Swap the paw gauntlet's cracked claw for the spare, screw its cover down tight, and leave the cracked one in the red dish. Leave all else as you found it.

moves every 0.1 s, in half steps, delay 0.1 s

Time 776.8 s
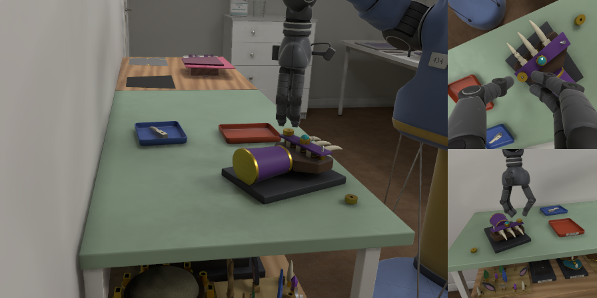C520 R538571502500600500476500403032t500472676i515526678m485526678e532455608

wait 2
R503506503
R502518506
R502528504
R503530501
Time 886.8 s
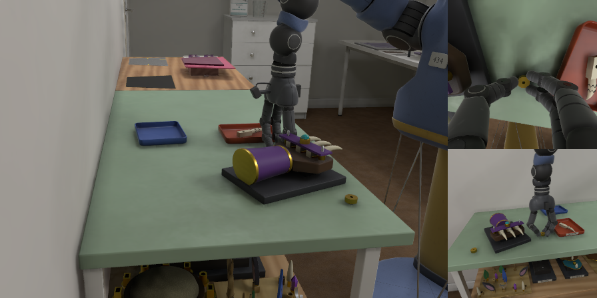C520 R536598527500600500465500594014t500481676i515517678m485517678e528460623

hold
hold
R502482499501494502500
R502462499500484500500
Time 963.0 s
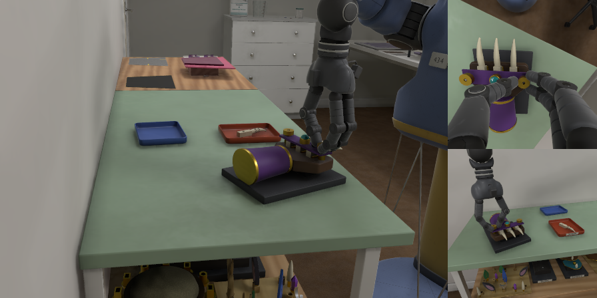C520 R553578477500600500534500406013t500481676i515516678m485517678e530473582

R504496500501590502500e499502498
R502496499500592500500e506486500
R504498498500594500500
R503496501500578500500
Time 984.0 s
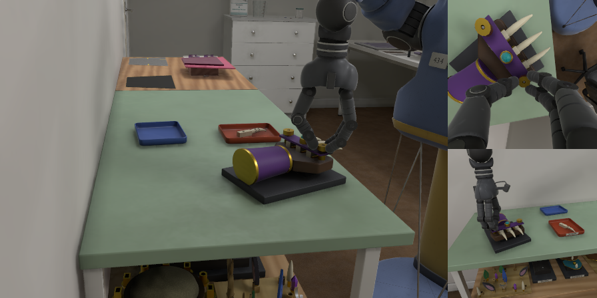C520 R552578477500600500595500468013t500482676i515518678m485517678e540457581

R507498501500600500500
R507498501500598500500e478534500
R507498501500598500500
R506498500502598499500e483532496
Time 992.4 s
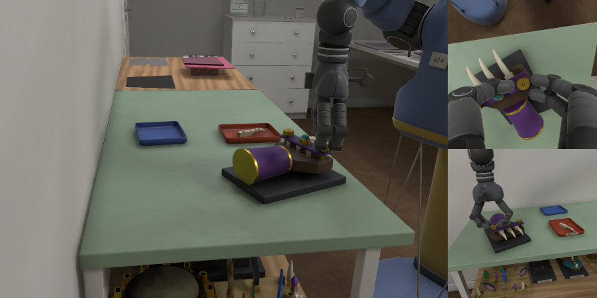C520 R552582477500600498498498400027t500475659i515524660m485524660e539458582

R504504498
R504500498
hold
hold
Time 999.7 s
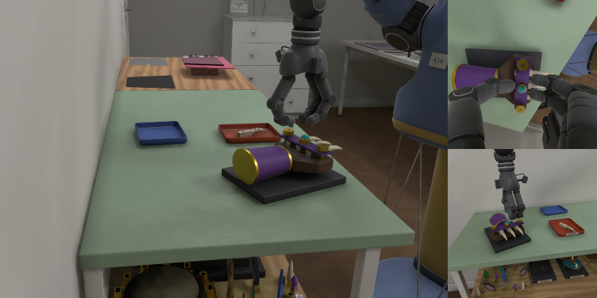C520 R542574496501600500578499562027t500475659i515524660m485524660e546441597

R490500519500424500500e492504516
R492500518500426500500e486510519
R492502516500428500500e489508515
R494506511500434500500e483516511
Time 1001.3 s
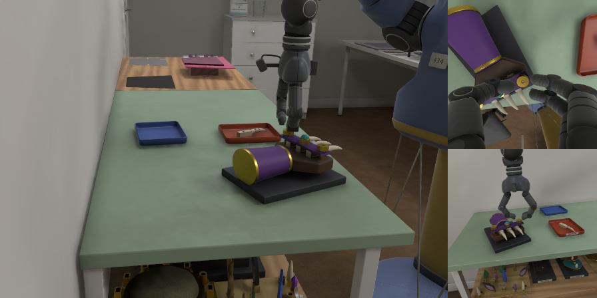C520 R538580501500600501501499600027t500475659i515524660m485524660e541445600

R500520500503500501500
R503512501
R504504500
hold
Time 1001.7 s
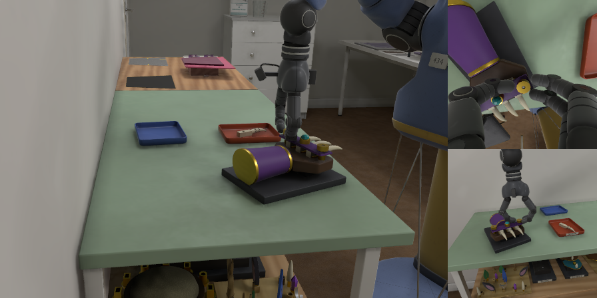C520 R538583501500600502501498600027t500475659i515524660m485524660e541447599

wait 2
Rt500505500i500495500m500495500
hold
Ri500495500m500495500
Rt500503500i500495500m500495500
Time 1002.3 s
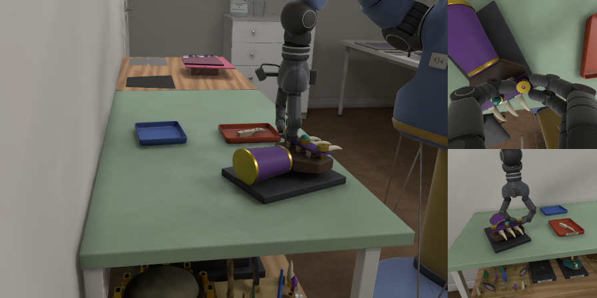C520 R538583501500600502501498600019t500479659i515520660m485520660e541447599

Rt500498500i500495500m500495500
Ri500495500m500499500
R502500499500502500500t500502498i500498498m500498498
Rt500510495i500494496m500493496
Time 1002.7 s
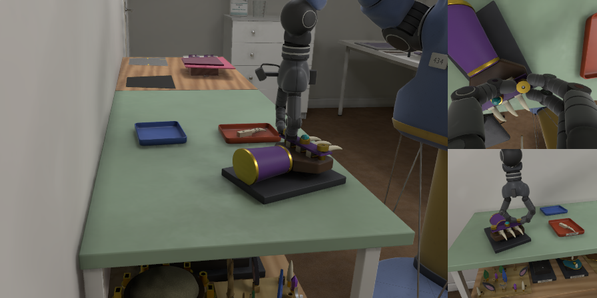C520 R538583501500600502502498600017t500478659i515516661m485517660e541447599

Rt500516491i500490493m500488493
R502496499500502500500t500516491i500488493m500487493
R502496499500508500500t500516492i500488494m500486493
R503496501500514500500
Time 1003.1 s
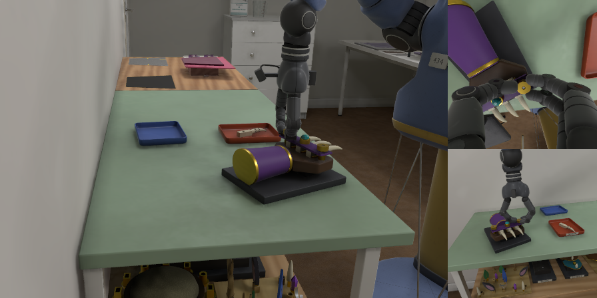C520 R538584501500600502503498600012t500482657i515514658m485517659e540447599

R503496501500526500500i500489495m500485493
R503496501501536502500
R503496501501540502500e491512499
R503496501500540500500
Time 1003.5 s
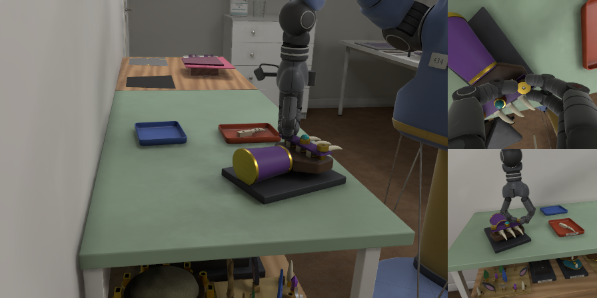C520 R537583501500600502523498597011t500482657i515514659m485517659e539449600

R504498498500498500500
hold
hold
hold
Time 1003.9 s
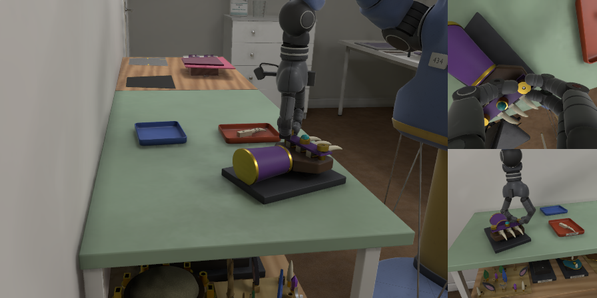C520 R537583501501600502525498597011t500482657i515514659m485517659e538449599

hold
Rt500513492i500491495m500486493
Rt500506497i500496498m500493497
Rt500499500i500500501m500500501
Rt500498500i500501500m500501500
Rt500497500i500503500m500503500
Rt500497499i500504499m500503499
Rt500494501i500508500m500506500
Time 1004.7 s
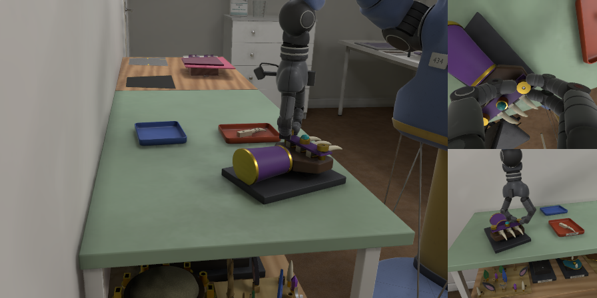C520 R537583501501600502526498597018t500478657i515517659m485520660e538449599

Rt500496501i500509501m500506500
R503496501i500509501m500504500
Ri500503500m500501500
hold
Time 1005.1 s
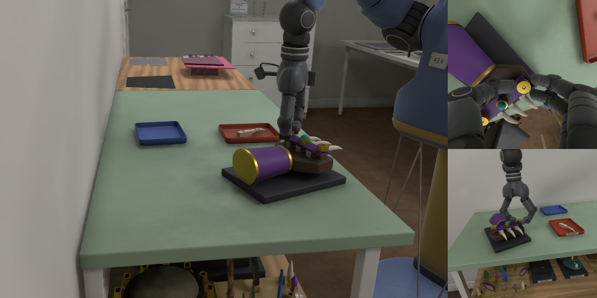C520 R537583501501600502526498597029t500474658i515526660m485525660e538449600

Ri500498500
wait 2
R502484499t500493500i500506500m500506500
R504468498t500485505i500515507m500514507
R507446501498500501500t500483513i500521517m500520517
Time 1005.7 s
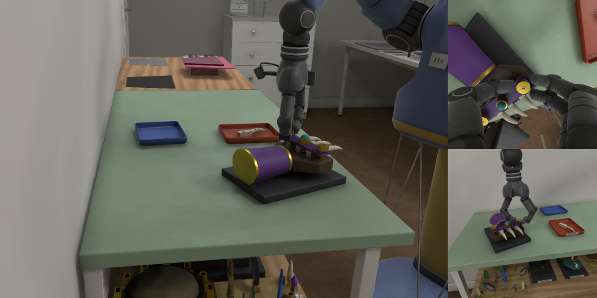C520 R537581501501600502526498597033t500471659i515527660m485527660e539448600

R510430504t500484516
R528418515498500501500e524458533
R542420524e527456539
R548432528e523464540
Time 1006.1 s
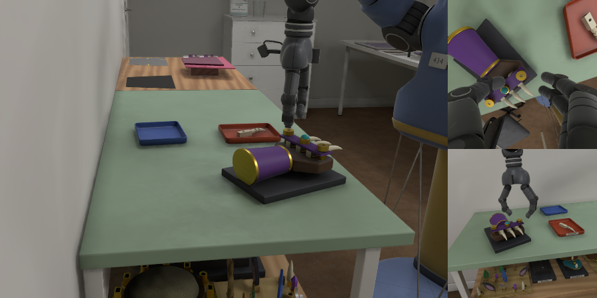C520 R541567504500600501526499597071t500453675i515546677m485545676e544439608

R547446526500500500500e517474536
R536462520e511482528
R524474512e505490517
R513488506e501498508
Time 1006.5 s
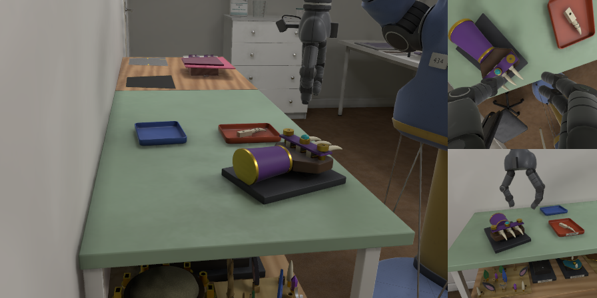C520 R549557509499600500526500597071t500453675i515546677m485545677e548434614

Re497502503
R504498498500500500500
hold
hold
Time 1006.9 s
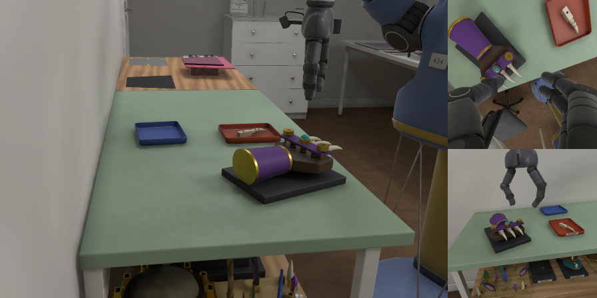C520 R550556509500600500526500597071t500453675i515546677m485545677e548434615

hold
R502498499
hold
hold
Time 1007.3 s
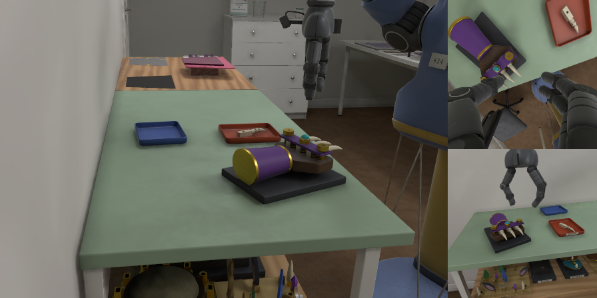C520 R550556509500600500526500597071t500453675i515546677m485545677e548434615

hold
hold
hold
hold
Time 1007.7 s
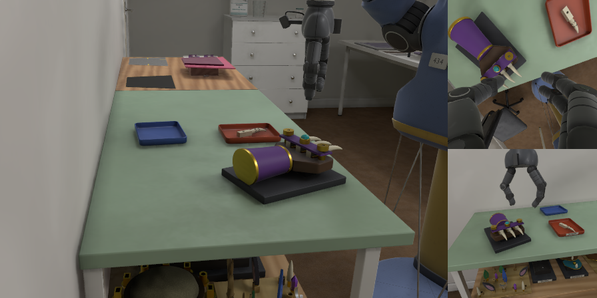C520 R550556509500600500526500597071t500453675i515546677m485545677e548434615

done
